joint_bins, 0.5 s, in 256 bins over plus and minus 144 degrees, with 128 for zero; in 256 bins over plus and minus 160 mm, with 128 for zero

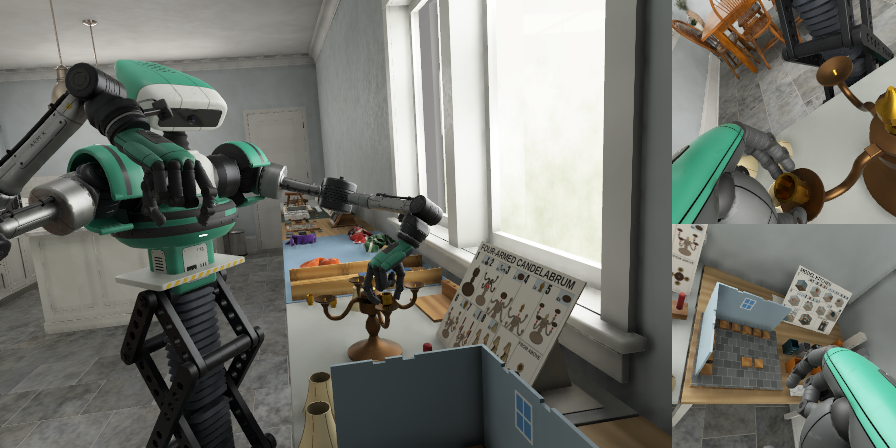R joints 47 70 -10 115 77 -95 20, 436 -335 463, -1 0 -100, 98 18 -1, 40, tips 15 9 117, 15 85 118, 6 43 74, -10 40 66, -22 39 59. L joints 72 26 -71 53 105 -100 -109, 504 152 199, 0 1 -100, 72 70 1, 35, tips 16 -22 124, 24 -72 126, 6 -73 126, -10 -41 65, -21 -39 57. Torso joints 361. Base. Camera 957 -727 538, -54 83 -16, 84 54 -8

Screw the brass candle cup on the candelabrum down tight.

128 128 128 128 128 128 128 108 128 128 128 128 128 128 128 128 128 128 128 128 128 128 128 121 146 131 155 122 158 176 93 128 128 128 128 128 128 128 128 128 128 128 129 128 128 129 127 128 128 128
